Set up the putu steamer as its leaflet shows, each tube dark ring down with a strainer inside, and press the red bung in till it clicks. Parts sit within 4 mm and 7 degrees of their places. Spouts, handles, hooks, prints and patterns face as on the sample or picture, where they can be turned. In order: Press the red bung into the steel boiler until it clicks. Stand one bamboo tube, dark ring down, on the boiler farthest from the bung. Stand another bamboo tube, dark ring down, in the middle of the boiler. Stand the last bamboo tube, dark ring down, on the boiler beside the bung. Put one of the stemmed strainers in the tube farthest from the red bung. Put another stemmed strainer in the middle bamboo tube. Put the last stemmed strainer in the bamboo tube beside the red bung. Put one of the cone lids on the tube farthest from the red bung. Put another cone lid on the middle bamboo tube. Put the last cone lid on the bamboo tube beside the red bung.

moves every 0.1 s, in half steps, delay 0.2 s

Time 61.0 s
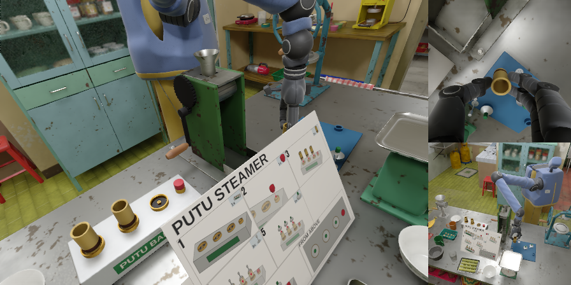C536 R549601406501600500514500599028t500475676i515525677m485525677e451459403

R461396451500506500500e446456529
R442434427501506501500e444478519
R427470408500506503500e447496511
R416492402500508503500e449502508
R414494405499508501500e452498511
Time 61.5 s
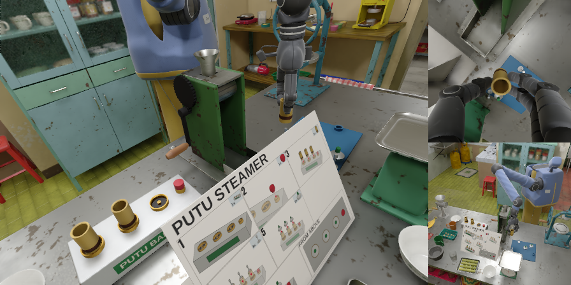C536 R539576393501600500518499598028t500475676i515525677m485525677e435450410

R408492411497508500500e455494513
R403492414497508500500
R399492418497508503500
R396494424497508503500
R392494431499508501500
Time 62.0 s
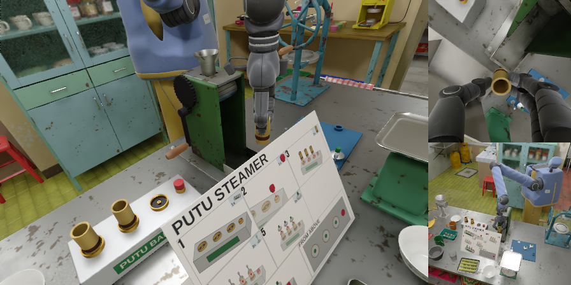C536 R515575367501600501525499597028t500475676i515525677m485525677e421447414

R386494441499508501500
R379494454499508501500
R375492462497508500500
R374492471497506500500
R373494476499506501500
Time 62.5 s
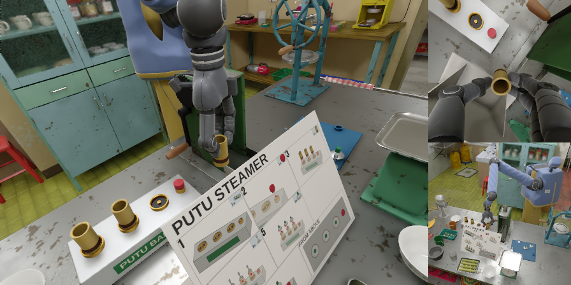C536 R486575350501600501532499595028t500475676i515525677m485525677e407444421

R376508478
R387526478499504501500
R420554486
R454572493
R483566498
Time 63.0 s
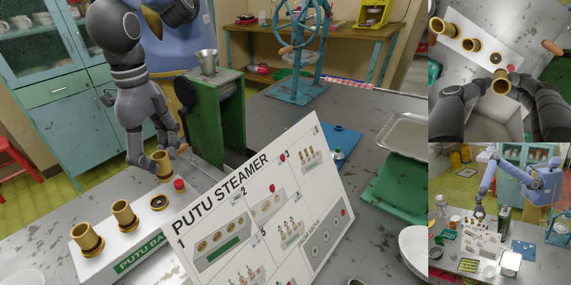C536 R454579343501600500536500593028t500475676i515525677m485525677e396444427

R496544502
R500518503
hold
hold
hold
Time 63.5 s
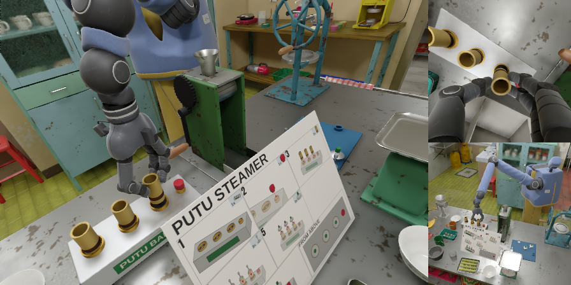C536 R450592342500600500536500593028t500475676i515525677m485525677e395449424

hold
hold
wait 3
R500500503
R500504506
R500506506
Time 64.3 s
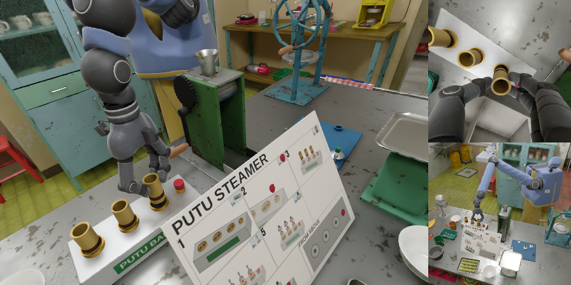C536 R450592342500600500536500593028t500475676i515525677m485525677e395449424

R497508506
R497508506
R499508504
R500508503
R500508503
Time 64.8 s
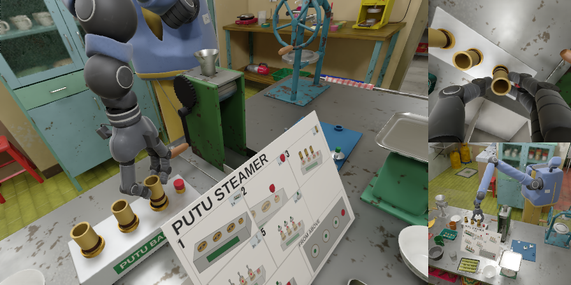C536 R450594343500600500536500593028t500475676i515525677m485525677e395450424

R499508501
R499508501
R500506503
R500504503
R500502503
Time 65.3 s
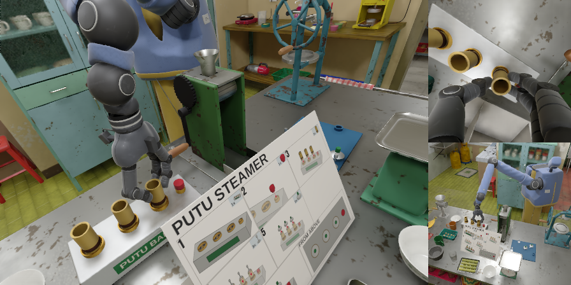C536 R450598343500600500536500593028t500475676i515525677m485525677e395451422

R500504503
R500496503
hold
hold
hold
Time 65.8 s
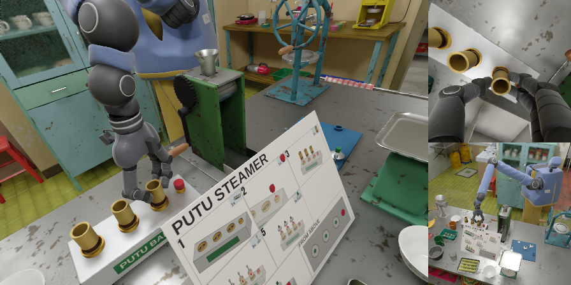C536 R450598343500600500536500593028t500475676i515525677m485525677e395452422

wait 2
Rt500504499i500497499m500497499
Rt500499500i500499500m500499500
Rt500498500i500502500m500502500
Rt500498500i500503500m500503500
Rt500497500i500504500m500504500
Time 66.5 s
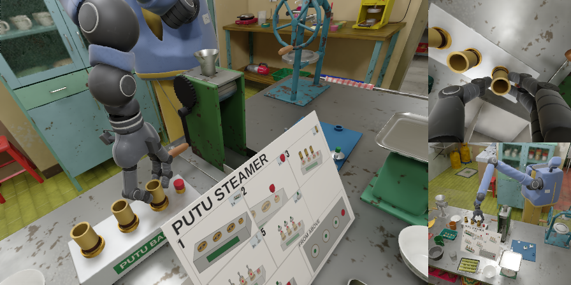C536 R450598343500600500536500593030t500473676i515526677m485526677e395452422

Rt500497500m500504500
Rt500497500i500502500
Rt500497500i500502500
R500490503m500501500
R500476503
R503456503i500501501m500501501
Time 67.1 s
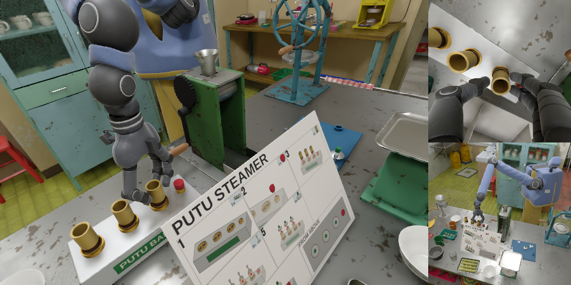C536 R450598343500600500536500593040t500468676i515530677m485530677e395451422

R507432504
R529420513
R565420527501498501500
R595430536501494501500t500508501i500491500m500491500
R611446539503490500500t500511501i500488500m500487500
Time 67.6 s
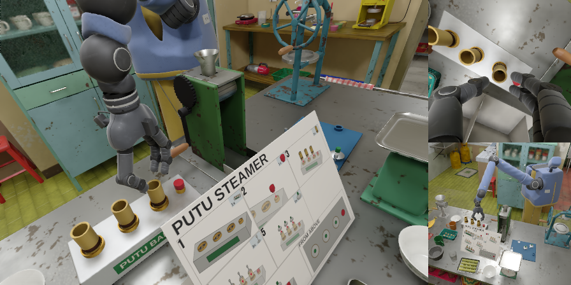C536 R453585344500600499536501593042t500467676i515532678m485532678e395445427

R616458542503490500500t500508500i500493500m500493500
R618466543503488500500t500504499i500496499m500496499
R619468544503486500500t500503500i500497500m500497500
R621468546504486498500t500504499i500497499m500496499
R619468544504486498500t500507497i500495498m500494498
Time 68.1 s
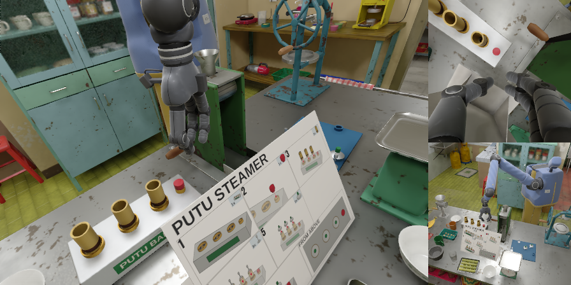C536 R484571355499600501527500596022t500477676i515522678m485521678e409440423

R617468545503486500500t500501500i500499500m500499500
R617468545503484500500m500501501
R619466544503484500500t500497502
R617468545504484498500
R617468545504484498500e596488490
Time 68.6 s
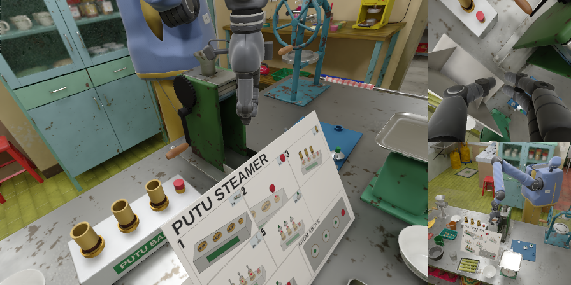C536 R516563367498600503514497599016t500480676i515519678m485518678e429439418

R617472545503484500500
R618480546503484500500
R614508545504486498500
R602544537504486498500
R581578530503486500500
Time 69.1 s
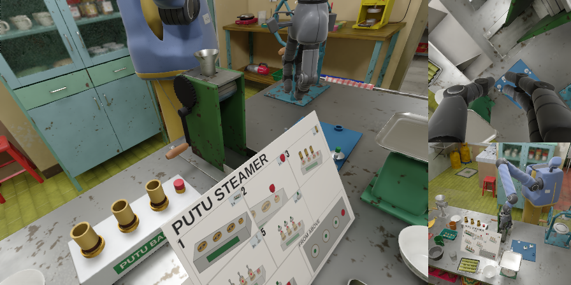C536 R548557379496600505499494600017t500479677i515519678m485519678e456435417

R560604523501488499500
R539618517500492497500
R522624512500494497500
R510618507500494497500
R504606504
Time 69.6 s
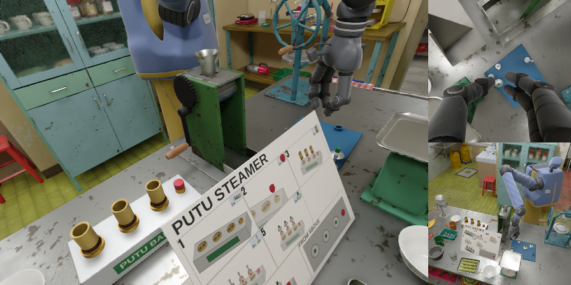C536 R566583386494600507489492599017t500479677i515519678m485519678e476447411

R500584503500500497500
R497558503
R496532502
hold
hold
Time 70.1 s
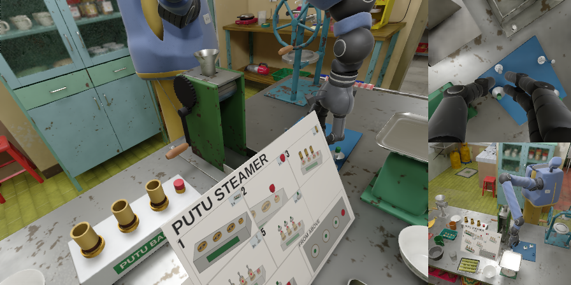C536 R568606387494600508488492599017t500479677i515519678m485519678e482458406

hold
hold
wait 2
R496496502
hold
hold
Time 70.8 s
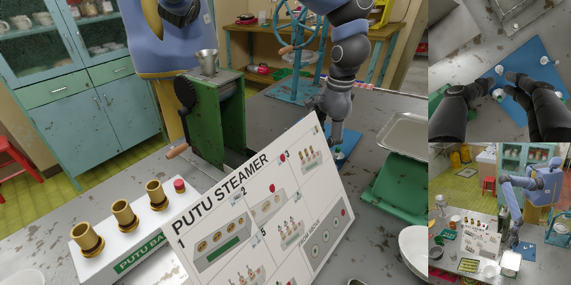C536 R567607386495600507488492599017t500479677i515519678m485519678e481458406

hold
R499508504
R496520507
R496528507
R496528504t500505500i500496500m500495500
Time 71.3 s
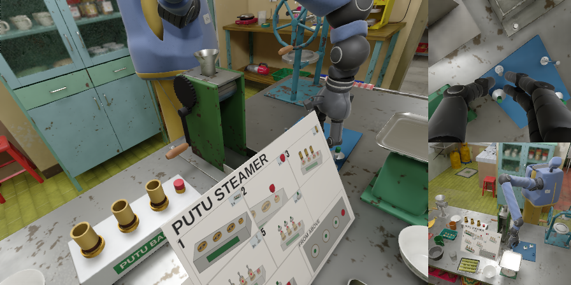C536 R567609387495600507488492599017t500479677i515519678m485519678e482460405

R496524504i500495500
R497518506t500506500i500495500m500494500
R499508504t500506500i500495500m500494500
Rt500506500i500495500m500494500
Rt500501500i500499500m500494500
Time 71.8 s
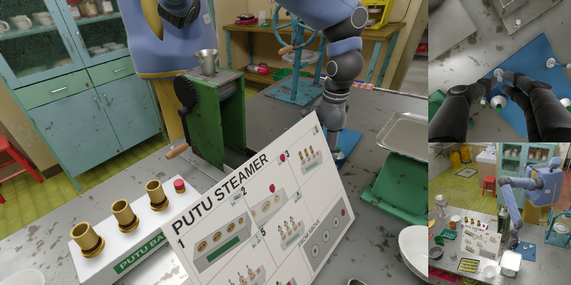C536 R566616387495600507488492599005t500486677i515514678m485512678e483463404

Rt500502499i500497499m500499499
Rt500505497i500495497m500498498
Rt500508496i500493497m500497497
hold
Ri500492497
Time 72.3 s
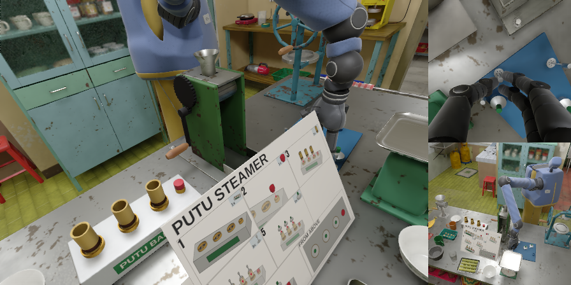C536 R566616387495600507488492599000t500488676i515513678m485507677e483463404

Rm500499500
hold
R499488501
R499474501
R497452503
R497428503
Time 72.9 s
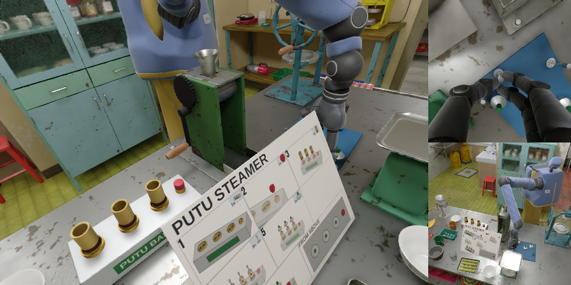C536 R566614387495600507488492599000t500489676i515514678m485505676e482462404

R496404502
R493382502500502500500
R489370498500508500500
R484366496500512500500
R479366494501516501500e469444531
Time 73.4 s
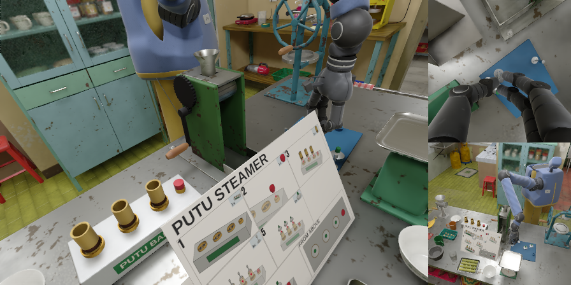C536 R565588387496600507490493599000t500489676i515514678m485505676e472449409

R471368490500520503500
R458374483500522503500
R442384477501524501500
R422404467501526501500
R400436455500528503500
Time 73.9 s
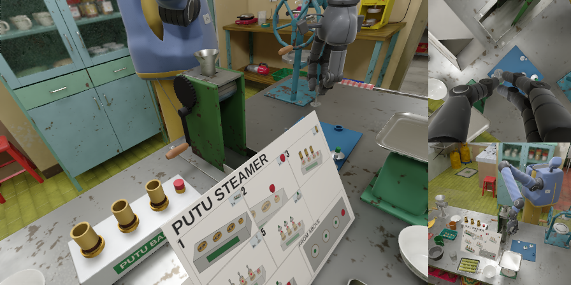C536 R556555383498600508508492599000t500489676i515514678m485505676e457436417

R387472448500528503500
R382502446499530501500
R380520444499530501500e431508504
R379524446500530503500e444496514
R380518447500530503500e444504511
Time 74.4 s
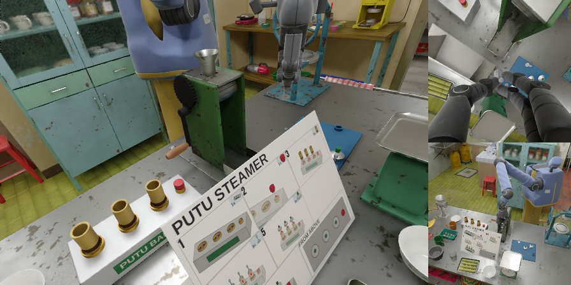C536 R528549368500600509533492594000t500489676i515514678m485505676e434436418

R380522447499532501500e436522501
R379524446499532501500
R380522447499530501500
R382522446499530501500
R382520446499528501500
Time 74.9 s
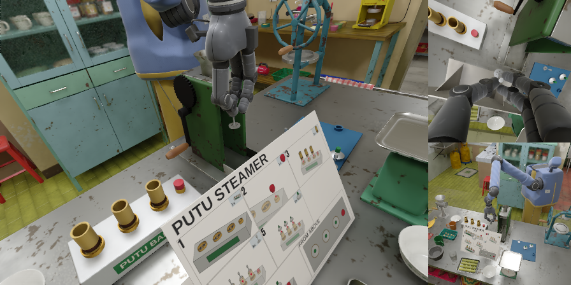C536 R497556353503600509558491581000t500489676i515514678m485505676e415440421

R382520446499528501500
R382522448499526501500
R382522448499524501500
R382520446499522501500
R382520446499522504500
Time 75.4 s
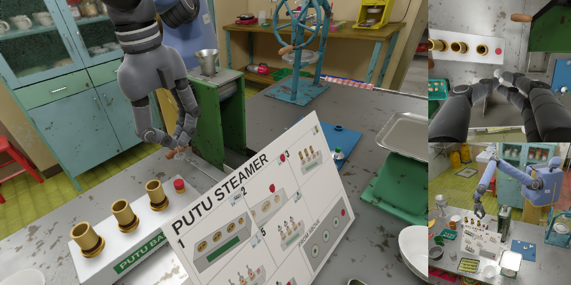C536 R469562339505600508575491565000t500489676i515514678m485505676e404444423

R383522447499520504500
R384522446499516501500
R384524446497510500500
R392528452499506501500
R405532459
